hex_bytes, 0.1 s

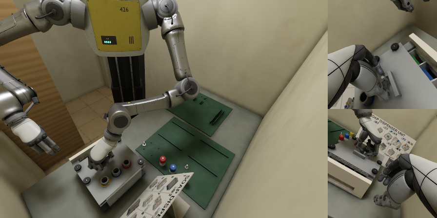R -426 566 355, 22 98 -1, 74 -17 -65, 33, tips 15 26 134, 25 76 135, 6 75 135, -11 43 71. L -218 618 319, 1 100 0, 63 0 78, 9, tips 17 -33 122, 18 -69 124, 7 -47 80, -11 -43 72. Base. Camera 752, 4 67 74, 100 -6 0

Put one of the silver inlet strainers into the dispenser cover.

800800800800800800AD4800800800800800800800800800800800800800800800800800800F228047EB80180781F801800800800800800800800800800
